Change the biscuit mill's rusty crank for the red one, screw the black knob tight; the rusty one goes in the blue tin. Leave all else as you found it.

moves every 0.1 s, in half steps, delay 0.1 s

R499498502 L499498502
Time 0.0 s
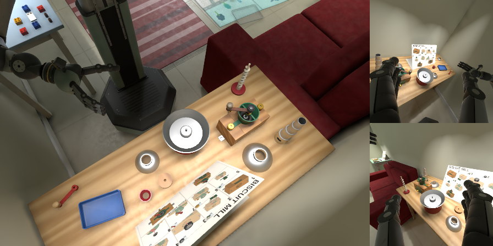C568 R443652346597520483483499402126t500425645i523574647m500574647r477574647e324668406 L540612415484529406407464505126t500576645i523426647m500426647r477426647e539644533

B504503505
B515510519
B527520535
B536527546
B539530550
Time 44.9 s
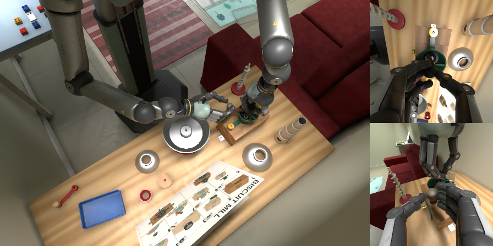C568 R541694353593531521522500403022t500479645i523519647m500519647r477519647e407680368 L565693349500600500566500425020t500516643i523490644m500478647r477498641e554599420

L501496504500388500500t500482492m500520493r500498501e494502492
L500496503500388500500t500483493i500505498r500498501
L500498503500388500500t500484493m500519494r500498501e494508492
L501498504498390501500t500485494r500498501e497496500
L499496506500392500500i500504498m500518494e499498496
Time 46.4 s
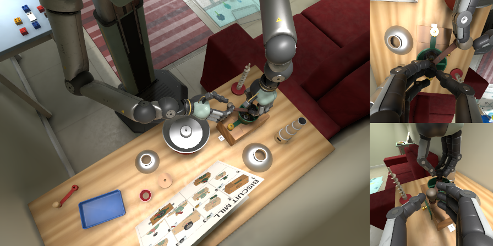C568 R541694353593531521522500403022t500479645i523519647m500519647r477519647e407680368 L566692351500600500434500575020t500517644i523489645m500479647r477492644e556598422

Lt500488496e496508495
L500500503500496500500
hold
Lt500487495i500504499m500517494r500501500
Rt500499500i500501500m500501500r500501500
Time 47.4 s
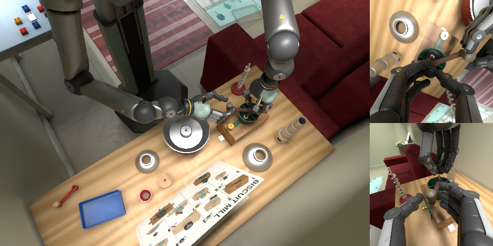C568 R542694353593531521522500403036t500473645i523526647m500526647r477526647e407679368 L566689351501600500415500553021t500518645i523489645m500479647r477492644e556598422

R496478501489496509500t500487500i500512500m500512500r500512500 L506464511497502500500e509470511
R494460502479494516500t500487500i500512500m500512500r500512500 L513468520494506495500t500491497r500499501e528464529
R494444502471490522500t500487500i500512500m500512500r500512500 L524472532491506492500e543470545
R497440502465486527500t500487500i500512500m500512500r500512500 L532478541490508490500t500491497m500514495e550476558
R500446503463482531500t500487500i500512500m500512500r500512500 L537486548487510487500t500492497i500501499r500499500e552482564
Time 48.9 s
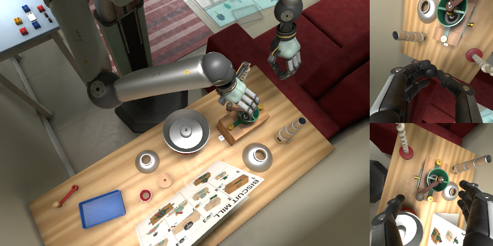C568 R550682352539592510579472445114t500433645i523565647m500565647r477565647e451629332 L592674378528592471435540565021t500518645i523489645m500479647r477490645e583585469

R513500497483468533500e597396541 L526490530493506488500
R510502497484470532500e596408555 L522492529494506489500
R509504498489474529500e580430562 L517494522495504491500
R506502498494478522500e568452562 L512494516495502494500e503506523
R503498498495486514500 L506494511496502495500
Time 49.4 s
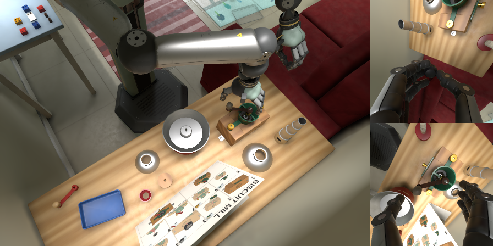C568 R553684351508600502596493474114t500433645i523565647m500565647r477565647e475604344 L599672386536586464444551566021t500518645i523489645m500480647r477490645e585587482

R499498498496492508500e531480534 L502494506
hold
hold
R496500501500500500500
hold
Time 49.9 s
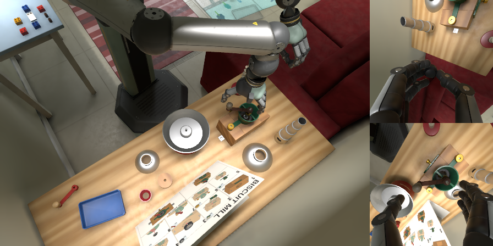C568 R554684351500600500598500481114t500433645i523565647m500565647r477565647e482599350 L601672388537585462446553565021t500518645i523489645m500480647r477490645e586586485

hold
hold
hold
R494498499 L494496499
R492498499 L493496498
hold
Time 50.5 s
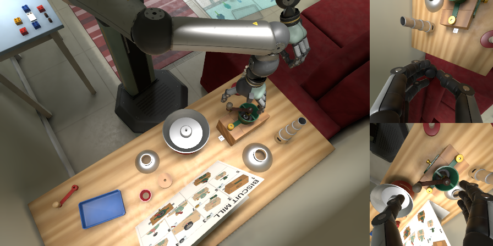C568 R554684351500600500598500481114t500433645i523565647m500565647r477565647e482599351 L601672388537585462445553565021t500518645i523489645m500480647r477490645e586586485

L496498498
hold
hold
R502516503500504500500
R505536504500506500500e519514518
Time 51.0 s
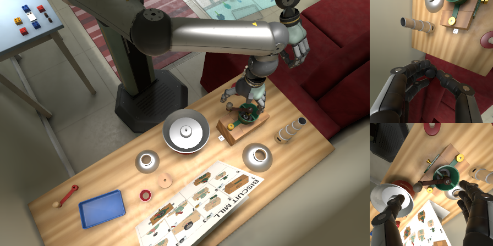C568 R554684351500600500598500481114t500433645i523565647m500565647r477565647e481599350 L600672387537585462446553565021t500518645i523489645m500480647r477490645e586586484

R502546503e517510515
R498546501e511508514
R496540501e509508511
R494530499e506508508
R496516501e506508508
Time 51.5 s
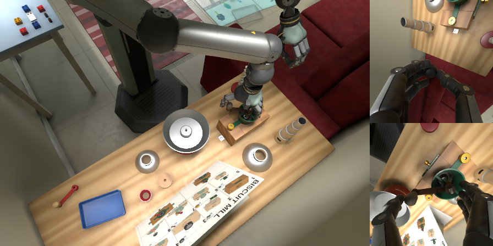C568 R555696351499600500598501479114t500433645i523565647m500565647r477565647e484601353 L601672387537585462446553565021t500518645i523489645m500480647r477490645e586585484

hold
R496500501
hold
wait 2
Rt500504500i500497500m500496500r500497500
Rt500508500i500494500m500493500r500494500
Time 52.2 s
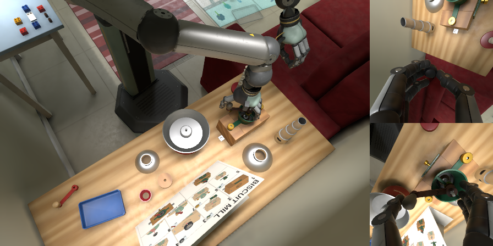C568 R555698351500600500598500479114t500433645i523565647m500565647r477565647e484602353 L600672387537585462446553565021t500518645i523489645m500480647r477490645e586585484

Rt500511500i500491500m500490500r500491500
Rt500510500i500490500m500489500r500490500
Rt500507500i500489500m500489500r500489500
Rt500499501i500501500m500498500r500501500
Rt500508502i500498501m500494501r500499501
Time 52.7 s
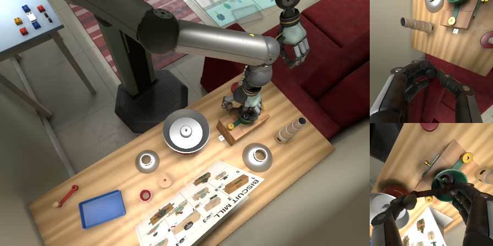C568 R555698351500600500598500479097t500442645i523554647m500556646r477551647e484602353 L601672387537585462446553565021t500518645i523489645m500480647r477490645e586585484

Rt500519502i500494501m500490501r500495501
R496492501t500521502i500491501m500488502r500492501
R496484501t500523500i500486500m500482501r500489500
R498476501i500484500m500480500
R498470501t500520499e504480505
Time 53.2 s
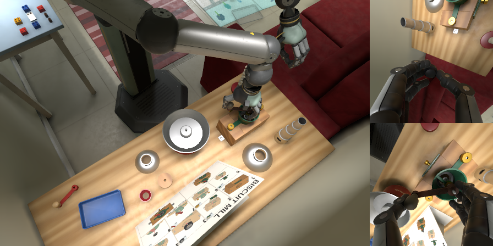C568 R554696351500600500598500479094t500446646i523556647m500557647r477544648e484601353 L600672387537585462446553565021t500518645i523489645m500480647r477490645e586585484

R498462501t500519499e501468502
R496454501i500483500e500464503
R496454501e499462506
R496464501e502468509
R496476501
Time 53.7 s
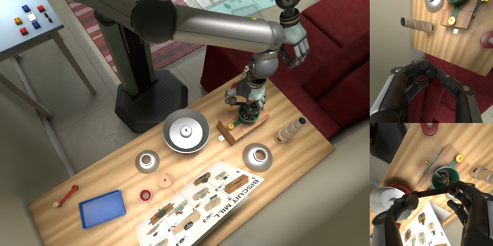C568 R555686351500600500598500479092t500447645i523557647m500556646r477542648e483592353 L601672387537585462446553565021t500518645i523489645m500480647r477490645e586586484

hold
hold
hold
hold
R481500492499498498500
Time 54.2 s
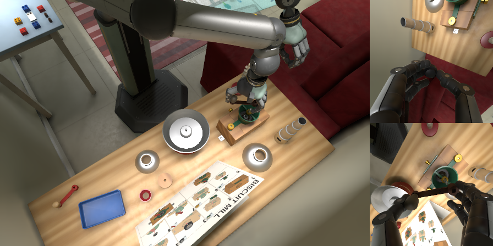C568 R555684351500600500598500479091t500447645i523557647m500556646r477542648e483589353 L601672387537585462446553565021t500518645i523489645m500480647r477490645e586586484

R461504479495496496500
R434508460491494495500
R412512444486490495500
R398514437485490494500e413486433
R396516437485490494500e409484441
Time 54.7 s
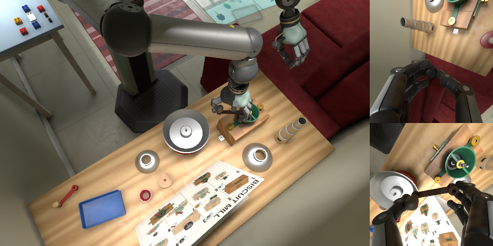C568 R539687341504600491599495485091t500447645i523557647m500556646r477542648e470588341 L600672387537585462446553565021t500518645i523489645m500480647r477490645e586586484

R397516438484488495500
R398516437484488495500
R398516437484488495500
R397516435482488496500e408500470
R394516435482490496500e398508472
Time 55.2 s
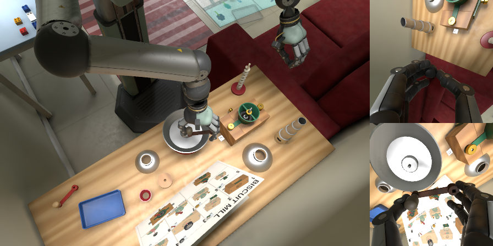C568 R512692322511597477599488498091t500447645i523557647m500556646r477541648e443585326 L600672387537585462446553565021t500518645i523489645m500480647r477490645e586586484

R398516437482490496500e388528475
R396520437483490498500e377548481
R396520434487490500500e375544492
R397522435490490503500e380546504
R401524437492490503500e391540513
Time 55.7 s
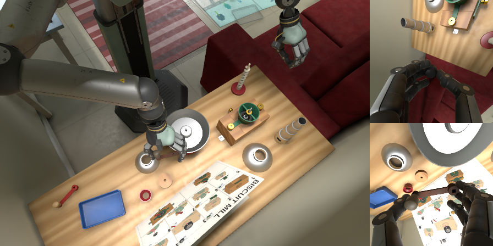C568 R484697304517592465599486510091t500447645i523557647m500556646r477541648e411593321 L600671387537585462446553565021t500518645i523489645m500480647r477490645e586586484

R400526436496490505500e405528518
R404528435502490506500e422520520
R404534438507488510500e437522520
R404536438511488511500
R406538436517490512500
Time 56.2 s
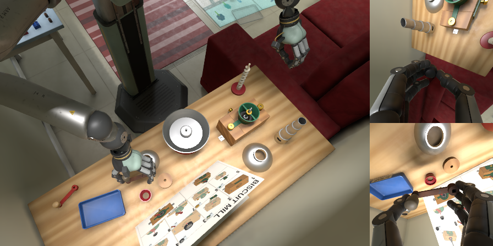C568 R458706286514594469598492520091t500447645i523557647m500556646r477541648e385601325 L600671387537585462446553565021t500518645i523489645m500480647r477490645e586586484

R406542436521490514500
R408544437524490515500
R410542438524490515500
R420538445523490513500
R433532456519492511500
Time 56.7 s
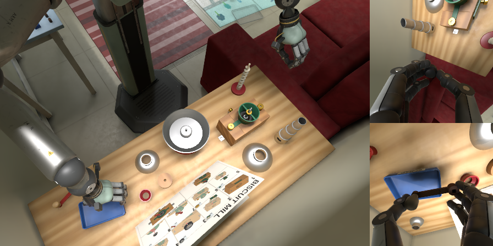C568 R433719268504599490596499528091t500447645i523557647m500556646r477541648e387605325 L600672387537585462446553565021t500518645i523489645m500480647r477490645e586585484

R454520470512496509500
R471508482506498505500
R487500493502498503500
R496498501
hold
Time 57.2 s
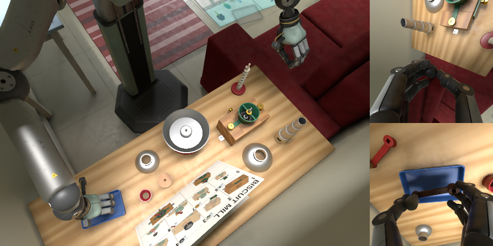C568 R424723261499600500595501532091t500447645i523557647m500556646r477541648e399610322 L600672387537585462446553565021t500518645i523489645m500480647r477490645e586585484

hold
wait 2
R502496503
R504496505
hold
hold
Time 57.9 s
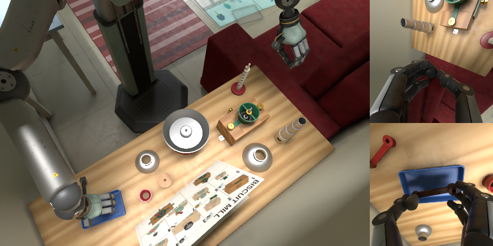C568 R424723262499600499595501532091t500447645i523557647m500556646r477541648e400610322 L600672387537585462446553565021t500518645i523489645m500480647r477490645e586585484

hold
R502512506
R505528506
R504542505
R502546503
R500538503
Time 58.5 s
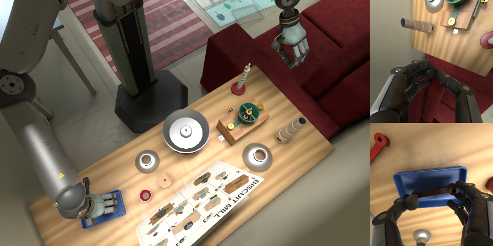C568 R425729262499600499595501532091t500447645i523557647m500556646r477541648e402614322 L600672387537585462446553565021t500518645i523489645m500480647r477490645e586585484

R501524504
R500510503
hold
hold
hold
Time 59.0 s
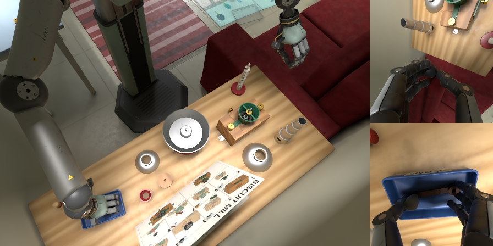C568 R425736262499600499595501532091t500447645i523557647m500556646r477541648e406619322 L600672387537585462446553565021t500518645i523489645m500480647r477490645e586585484

Rt500509501i500490501m500491501
Rt500501500i500500501m500500501
Rt500499500i500501500m500501500r500501500
hold
Rt500499500i500499500m500500499r500502500
Ri500500501m500501500r500502500
Rt500495500i500504500m500505500r500506500
Rt500491500i500508500m500509501r500513500
Ri500508499m500507500r500516499
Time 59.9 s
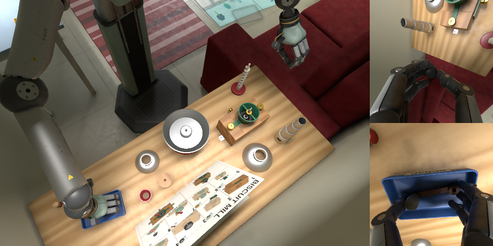C568 R425736262499600499595501532101t500443645i523562647m500561646r477546648e406619322 L600672387537585462446553565021t500518645i523489645m500480647r477490645e586585484

Rt500495500i500503500m500502500r500514499
Rm500498500
Ri500499500m500497500
R501486504m500497500
R501468504i500498500
